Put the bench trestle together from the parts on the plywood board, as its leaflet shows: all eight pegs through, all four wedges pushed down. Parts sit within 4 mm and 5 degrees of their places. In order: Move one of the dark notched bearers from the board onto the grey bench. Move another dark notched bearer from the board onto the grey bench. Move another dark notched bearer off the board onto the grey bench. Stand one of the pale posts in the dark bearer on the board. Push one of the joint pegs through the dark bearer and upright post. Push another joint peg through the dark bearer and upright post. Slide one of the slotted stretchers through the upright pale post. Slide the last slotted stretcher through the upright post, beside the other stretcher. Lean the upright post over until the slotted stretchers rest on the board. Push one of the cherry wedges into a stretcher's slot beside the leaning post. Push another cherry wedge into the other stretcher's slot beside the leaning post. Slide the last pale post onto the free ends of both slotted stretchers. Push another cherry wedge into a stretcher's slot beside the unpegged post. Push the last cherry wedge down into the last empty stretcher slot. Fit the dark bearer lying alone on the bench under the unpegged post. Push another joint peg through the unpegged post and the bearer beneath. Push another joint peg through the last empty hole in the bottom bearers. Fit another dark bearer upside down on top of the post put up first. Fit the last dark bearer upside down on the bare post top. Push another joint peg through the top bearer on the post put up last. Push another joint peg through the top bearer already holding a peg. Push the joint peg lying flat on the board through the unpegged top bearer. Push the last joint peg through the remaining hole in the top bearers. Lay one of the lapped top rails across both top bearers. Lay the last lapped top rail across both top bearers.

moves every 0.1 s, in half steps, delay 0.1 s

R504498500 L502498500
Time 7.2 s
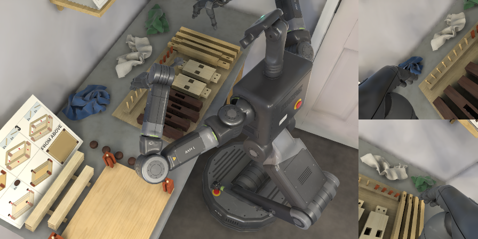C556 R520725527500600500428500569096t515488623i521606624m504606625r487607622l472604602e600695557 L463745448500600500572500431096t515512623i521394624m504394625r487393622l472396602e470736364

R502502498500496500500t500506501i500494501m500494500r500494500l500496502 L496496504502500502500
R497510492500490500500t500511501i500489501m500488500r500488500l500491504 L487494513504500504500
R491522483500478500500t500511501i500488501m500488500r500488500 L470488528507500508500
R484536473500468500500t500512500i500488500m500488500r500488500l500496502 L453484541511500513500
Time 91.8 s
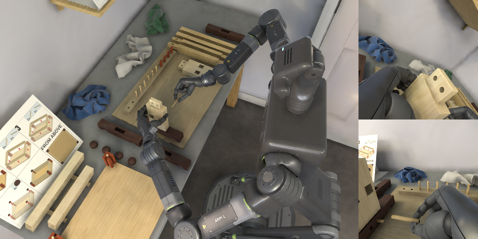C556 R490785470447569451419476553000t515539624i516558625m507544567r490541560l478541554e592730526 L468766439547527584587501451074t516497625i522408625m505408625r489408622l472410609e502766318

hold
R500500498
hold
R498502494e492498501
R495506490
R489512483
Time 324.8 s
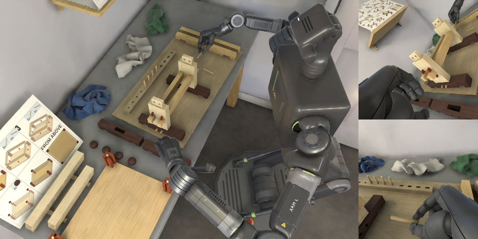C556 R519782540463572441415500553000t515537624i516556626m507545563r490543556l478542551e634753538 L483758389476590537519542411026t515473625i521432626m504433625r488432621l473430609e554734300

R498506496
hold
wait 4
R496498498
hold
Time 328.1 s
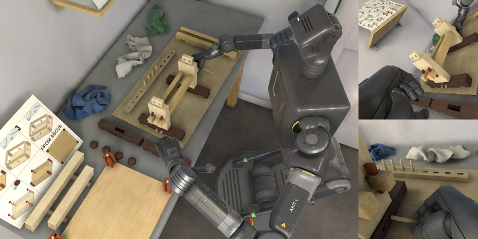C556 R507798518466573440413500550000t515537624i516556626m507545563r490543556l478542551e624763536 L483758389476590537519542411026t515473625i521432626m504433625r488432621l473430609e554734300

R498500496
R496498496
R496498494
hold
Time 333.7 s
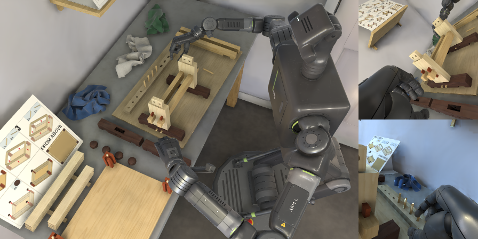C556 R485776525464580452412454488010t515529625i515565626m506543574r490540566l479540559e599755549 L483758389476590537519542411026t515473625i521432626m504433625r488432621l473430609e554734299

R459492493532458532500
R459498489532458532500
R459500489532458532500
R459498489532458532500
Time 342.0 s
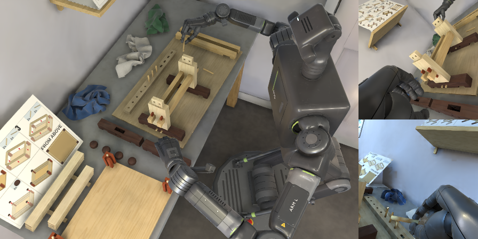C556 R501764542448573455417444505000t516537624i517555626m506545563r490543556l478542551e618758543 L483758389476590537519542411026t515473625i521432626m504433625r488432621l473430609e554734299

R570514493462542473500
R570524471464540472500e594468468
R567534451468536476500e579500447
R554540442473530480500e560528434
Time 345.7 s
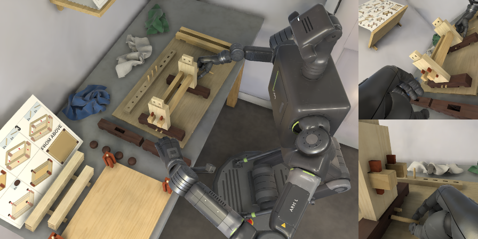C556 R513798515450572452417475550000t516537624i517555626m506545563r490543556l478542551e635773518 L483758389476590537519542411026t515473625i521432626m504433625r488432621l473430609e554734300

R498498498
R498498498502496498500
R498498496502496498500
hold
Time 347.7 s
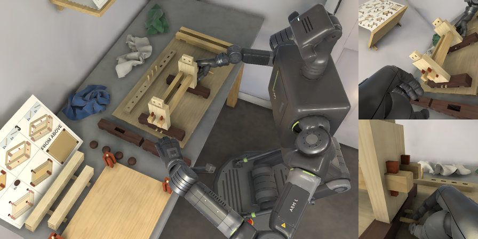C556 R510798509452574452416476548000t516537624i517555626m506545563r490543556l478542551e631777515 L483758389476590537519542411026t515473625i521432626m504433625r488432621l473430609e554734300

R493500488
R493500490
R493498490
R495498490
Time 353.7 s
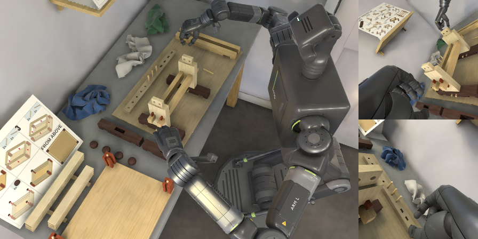C556 R501758530479598500402479498005t515532625i516561625m507543574r490540566l479540559e603745554 L483740389476590537519542411026t515473625i521432626m504433625r488432621l473430609e551728300

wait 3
R502498498
hold
R502498498
hold
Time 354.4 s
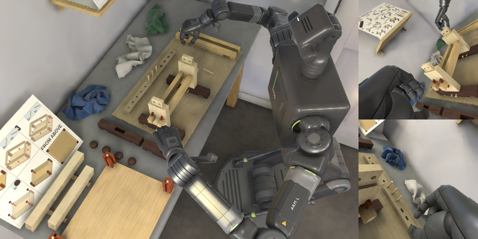C556 R501758529479598500402479499005t515532625i516561625m507543574r490540566l479540559e603746554 L483740389476590537519542411026t515473625i521432626m504433625r488432621l473430609e551728300

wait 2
B500501497
B501505490
B502510478
L500500496 B502516466
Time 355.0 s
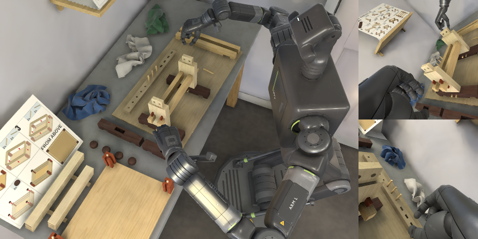C556 R504758531479598500402479501005t515532625i516561625m507543574r490540566l479540559e606746552 L482740391477590538516542411026t515473625i521432626m504433625r488432621l473430609e548728299

L500500494500500500500 B503521454
B505526445
B506530436
B506534429
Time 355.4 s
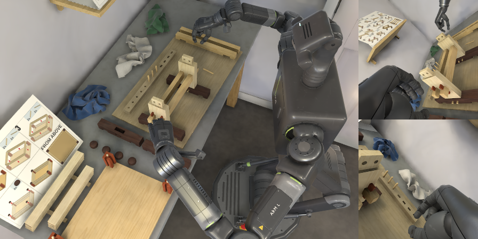C556 R520758534480598503404479516005t515532625i516561625m507543574r490540566l479540559e624746539 L477740399483590541503542409026t515473625i521432626m504433625r488432621l473430609e528728298

B507535424
B508537420
B508537419
B507538419
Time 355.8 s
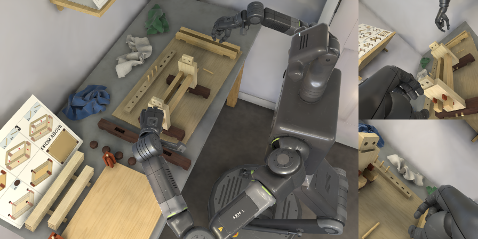C556 R543758534481598508410479538005t515532625i516561625m507543574r490540566l479540559e646746515 L471740412493590544482542411026t515473625i521432626m504433625r488432621l473430609e497728303

B507536421
B507535424
B507532431
B506529438
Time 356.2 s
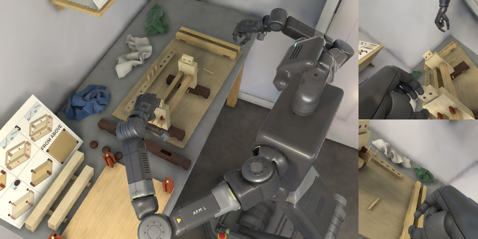C556 R565758529483598512420479557005t515532625i516561625m507543574r490540566l479540559e662746488 L468740426503590544463542417026t515473625i521432626m504433625r488432621l473430609e470728314

B504525447
B503520456
B502515467
B502509479
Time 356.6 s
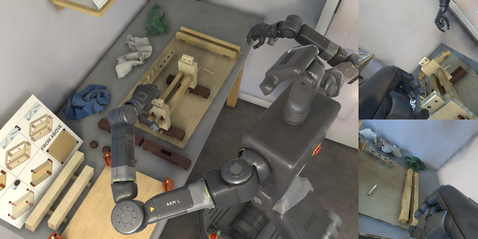C556 R578758524485598514428479567005t515532625i516561625m507543574r490540566l479540559e668746471 L468740434509590543452542423026t515473625i521432626m504433625r488432621l473430609e456728323

hold
hold
hold
hold
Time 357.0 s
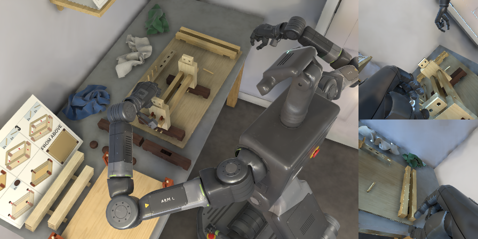C556 R579758524485598514429479568005t515532625i516561625m507543574r490540566l479540559e669746469 L468740436509590543451542423026t515473625i521432626m504433625r488432621l473430609e454728324

hold
hold
hold
hold
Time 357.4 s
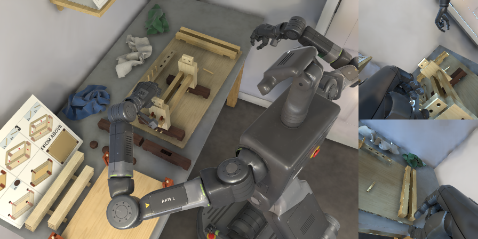C556 R579758523485598514429479568005t515532625i516561625m507543574r490540566l479540559e669746469 L468740436509590543451542423026t515473625i521432626m504433625r488432621l473430609e454728324

L493506509t500503500i500498500m500498500r500497500l500498500
L483516521t500508500i500492500m500492500r500492500l500492500
L471532540t500509500i500492500m500491500r500491500l500491500
L458544555m500494500r500494500
L444560564498500500500
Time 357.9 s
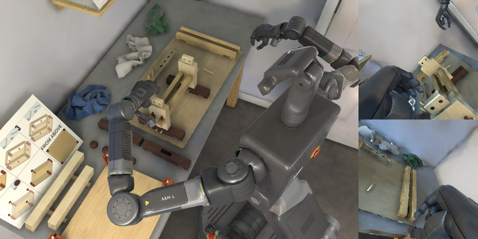C556 R580758523485598514429479568005t515532625i516561625m507543574r490540566l479540559e669746469 L464744441509590543451542423042t515481625i521425626m504425625r488424621l473422609e453732331

L432570565494498502500
L425578551488498503500
L420582534484498505500e502508566
L418584510478498505500e504500554
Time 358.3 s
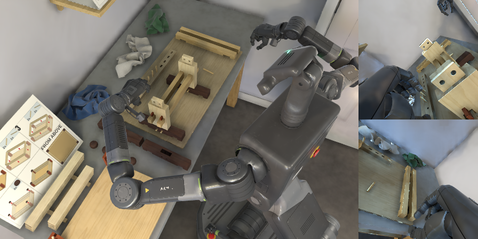C556 R579758524485598514429479568005t515532625i516561625m507543574r490540566l479540559e669746469 L451758453509592538451537421044t515483625i521424626m504424625r488423621l473421609e454736346

L417584490472496506500e503494546
L422580467468496508500
L424576451466496508500
L436564440468496508500
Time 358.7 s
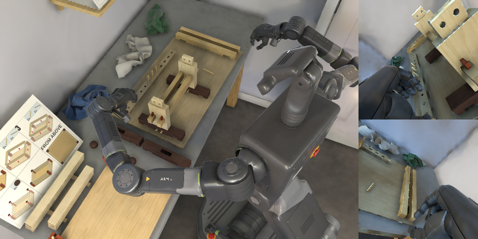C556 R579758524485598514429479568005t515532625i516561625m507543574r490540566l479540559e669746469 L437774450505597523452522415044t515483625i521424626m504424625r488423621l473421609e454735352

L448550441470496506500
L463538452478496505500
L474524468484498505500
L487512483
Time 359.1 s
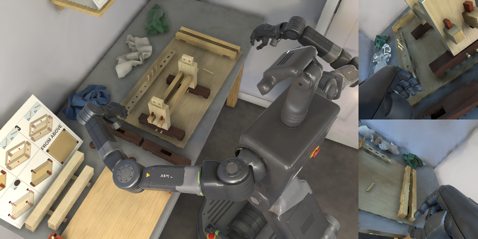C556 R579758524485598514429479568005t515532625i516561625m507543574r490540566l479540559e669746469 L426785438501600503453503412044t515483625i521424626m504424625r488423621l473421609e455734355

hold
hold
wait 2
L502498498
hold
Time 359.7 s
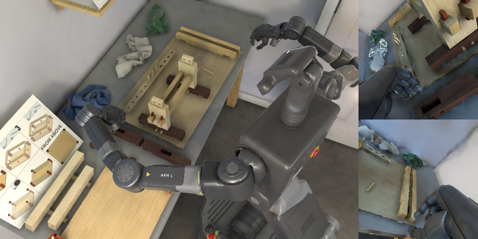C556 R579758524485598514429479568005t515532625i516561625m507543574r490540566l479540559e669746469 L424786437500600500453500412044t515483625i521424626m504424625r488423621l473421609e454734355

L502498498
hold
hold
L500504498
L500510498
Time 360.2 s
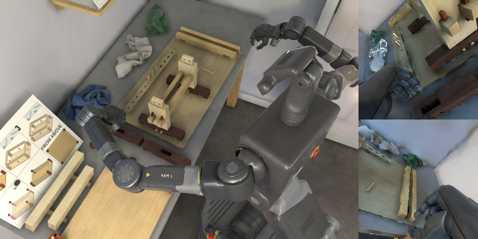C556 R579758524485598514429479568005t515532625i516561625m507543574r490540566l479540559e669746469 L425787437500600500453500412044t515483625i521424626m504424625r488423621l473421609e454734355

L500520498
L500526500
L500532500
L500534500
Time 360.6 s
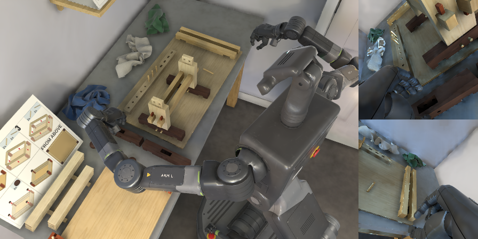C556 R579758524485598514429479568005t515532625i516561625m507543574r490540566l479540559e669746469 L425792437500600500453500412044t515483625i521424626m504424625r488423621l473421609e455737356

L500530498
L500524496
L500514498500500500500
L502510498
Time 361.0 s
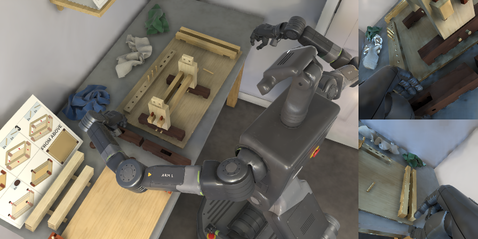C556 R579758524485598514429479568005t515532625i516561625m507543574r490540566l479540559e669746469 L425797437500600500453500412044t515483625i521424626m504424625r488423621l473421609e456739357

hold
L500500498
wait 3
Lt500494500i500506500m500505500r500505500l500504500
hold
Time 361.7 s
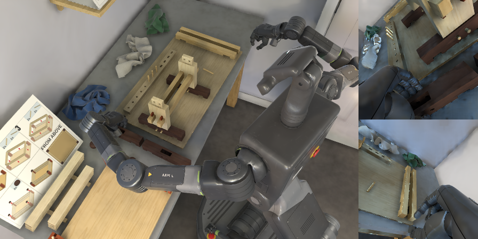C556 R579758524485598514429479568005t515532625i516561625m507543574r490540566l479540559e669746469 L425797437500600500453500412044t515483625i521424626m504424625r488423621l473421609e456739357

Lt500494500i500506500m500505500r500505500l500504500
Lt500495500i500506500m500505500r500505500l500504500
Lt500500499i500501500m500505500r500505500l500504500
Lt501495499i499504499m500501499r500506500l500507500
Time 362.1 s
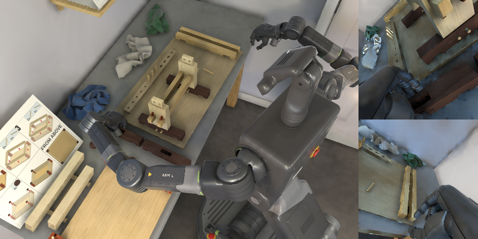C556 R579758524485598514429479568005t515532625i516561625m507543574r490540566l479540559e669746469 L425797437500600500453500412033t515478625i521430626m504430626r488430622l473427609e456739357

Lt501485497i499507498m500502499r500501500
Lt502475494i499511497m500503498r500502500
Lt502475493i500512497m500505499r500503499
Lt501476493i500514496m500506498l500502500
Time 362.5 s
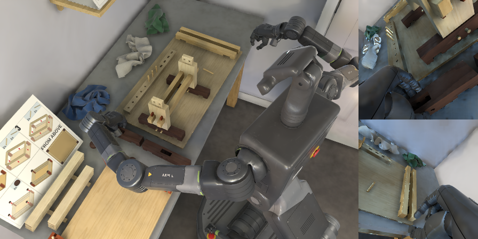C556 R579758524485598514429479568005t515532625i516561625m507543574r490540566l479540559e669746469 L425797437500600500453500412031t516476624i521431626m504430625r488431622l473433609e456739357

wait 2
Rt500499500i500502501m499500501
Rt499490502i500512503m499501511r500500503l500499501
Rt499474502i500525502m498510531r499502527l501496513
Rt500465499i503533499m498538546r498528551l499509538
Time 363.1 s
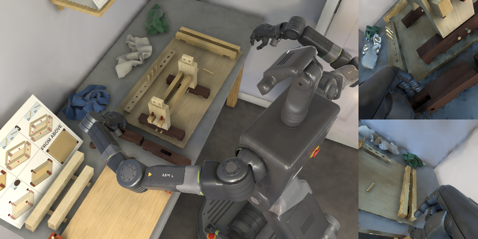C556 R579758524485598514429479568010t515530625i516566627m506543578r490540567l479539559e669746469 L425797437500600500453500412031t516476624i521431626m503431625r487431622l473435609e456739357

Rt501468496i503527497m497559536r496554549l495542546
Rt501479497i505518497m500550517r499562525l491562528
Ri503510498m501525502r500533506l495550505
Rm501509499r501515498l499524494
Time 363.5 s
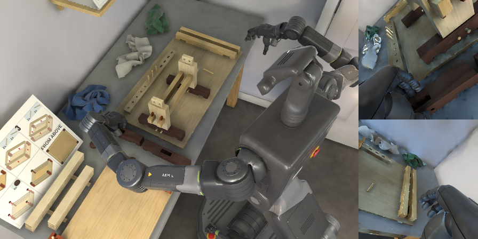C556 R579758524485598514429479568096t515489623i520604625m504602626r487597624l472588609e669746469 L425797437500600500453500412031t516476624i521431626m503431625r487431622l473435609e456739357

Rr500507498l500510495
R496496494498498502500t500508502i500495501m500495500r500499498l500489504 L500494498
R489492487497494508500t499514501i500489501m500488500r500490499 L500488498t499476493e496488496
R474488474495486516500t500515501i500489500m500488500r500488500l500489503 L500472498
